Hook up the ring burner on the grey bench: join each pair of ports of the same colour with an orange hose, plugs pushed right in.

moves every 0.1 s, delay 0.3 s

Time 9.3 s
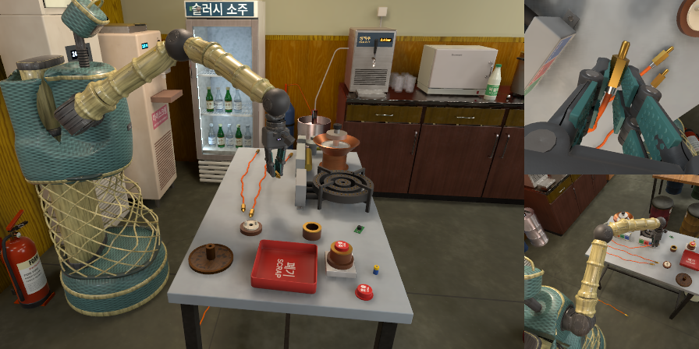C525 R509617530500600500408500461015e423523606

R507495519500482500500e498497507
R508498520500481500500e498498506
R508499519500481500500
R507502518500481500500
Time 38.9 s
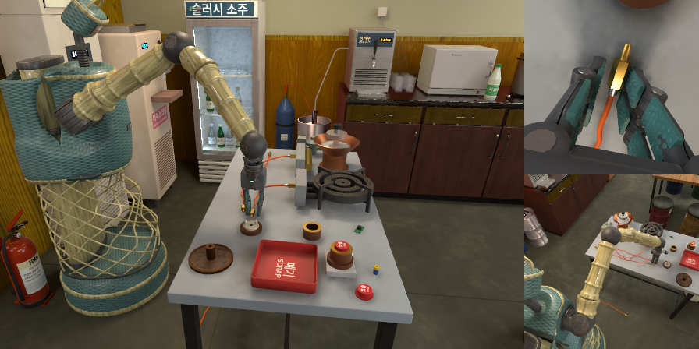C525 R491651519500600499401500515025e424526594

hold
hold
hold
hold
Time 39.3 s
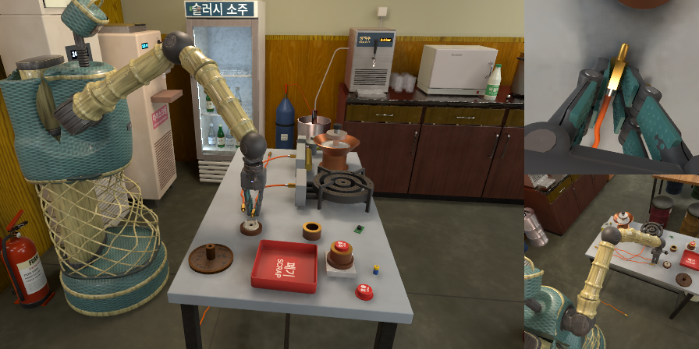C525 R491652519500600500401500515015e424526594

R499495501
R499487501
R500477500500495500500
R500472500500489500500
R500476500500485500500e491486499
R500482501500483500500
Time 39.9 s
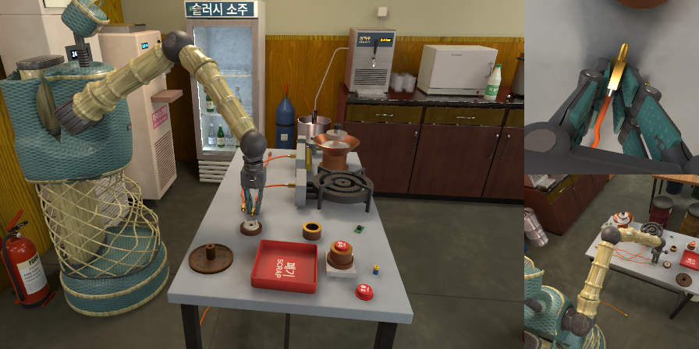C525 R491648519500600500401500514015e422523594

R501485502500481500500
R501486502500481500500
R503487504500482500500
R506489506500481500500
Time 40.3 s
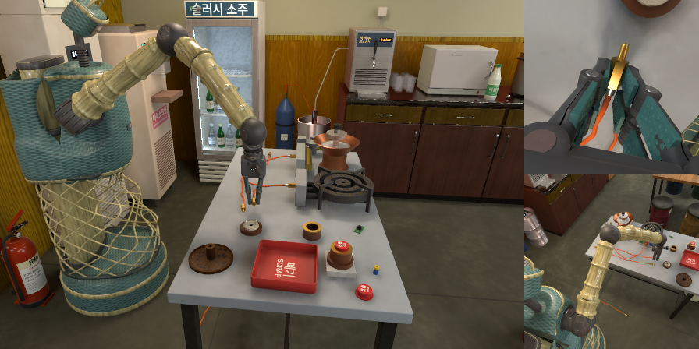C525 R491639520500600499400500491015e418517593

R508491508500481500500
R508493509500482500500
R509495510500481500500
R509496510500481500500
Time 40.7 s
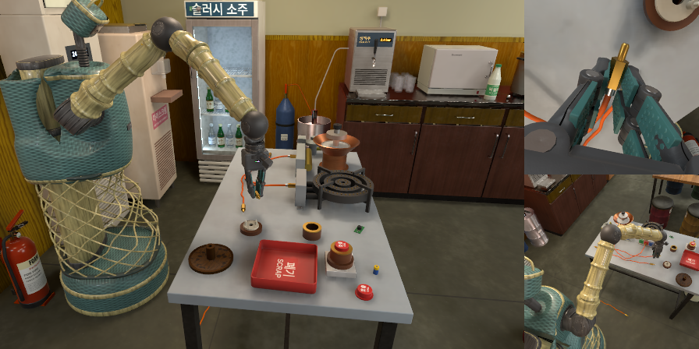C525 R493634521500600499406500466015e415514591

R509497510501481500500
R509498510501482500500
R510499510500482500500
R510500510500481500500e501502498
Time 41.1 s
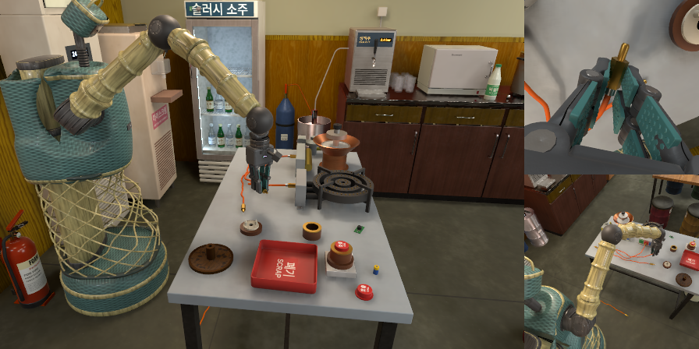C525 R497632525500600499422500438015e414513588

R509500511500481500500
R510500510500481499500
R510500510500481499500
R510502509500482500500
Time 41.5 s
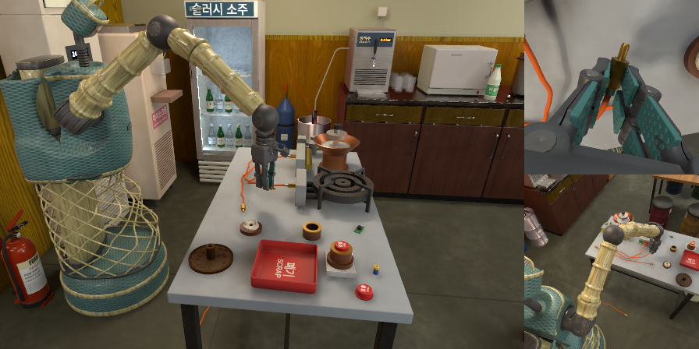C525 R502632530500600500443500418015e414513586

R510503510500482500500
R511505510500482500500
R512513508500486500500
R513521506501491500500
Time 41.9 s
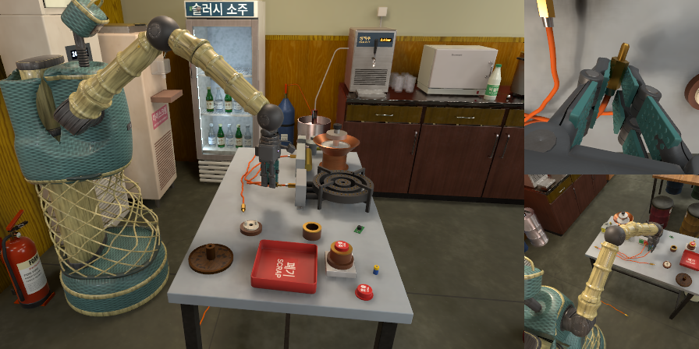C525 R506632534500600500468500405015e414515583

R512520503
R508513501500499499500
R503505501
R500500501
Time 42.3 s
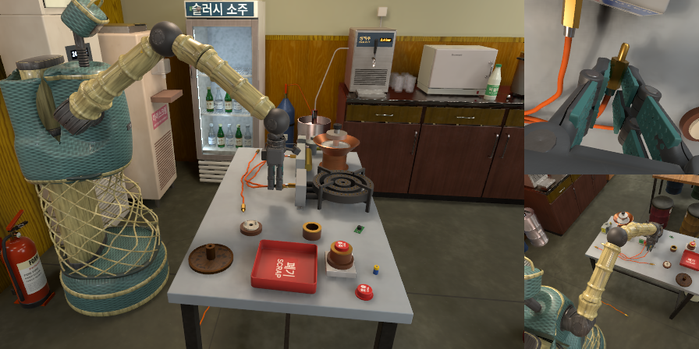C525 R511638537500600500485500401015e417519581

hold
hold
R504499502
R507499503
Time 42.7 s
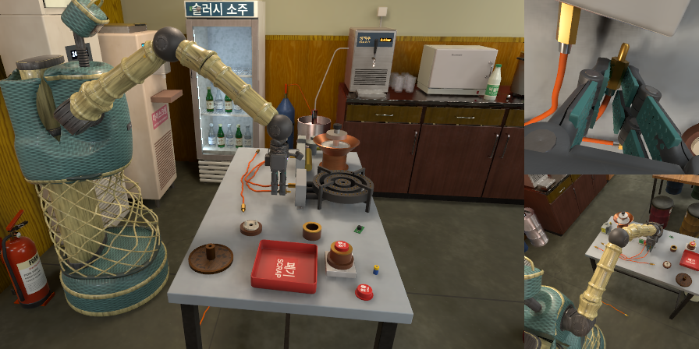C525 R513642537501600500486500401015e419522581

R507500502
R507500501
R507499500
R508499499
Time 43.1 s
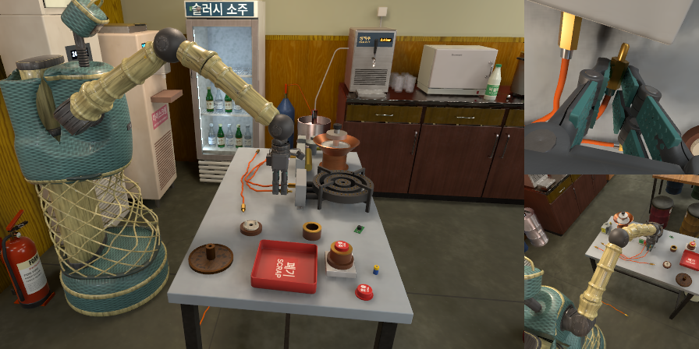C525 R515641537501600500486500401015e420523581

R509499499
R510499499
R513500499
R513500498499500498500
